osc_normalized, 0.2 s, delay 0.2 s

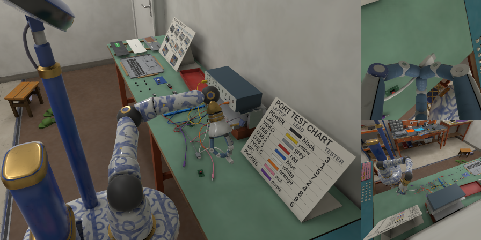R 477 128 935, 6 -54 -84, -81 -52 27, 0, tips 0 -9 133, 5 3 131, -8 6 133. Base. Camera 28 -630 1722, 27 78 -57, 94 -34 -3

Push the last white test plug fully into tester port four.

[-0.158, 0.154, 0.164, -0.008, -0.005, 0.041, 0.91, 0.000, 0.007, -0.005, -0.006, -0.006, -0.006, 0.006, -0.006, -0.006, 0.000, 0.000, 0.000]
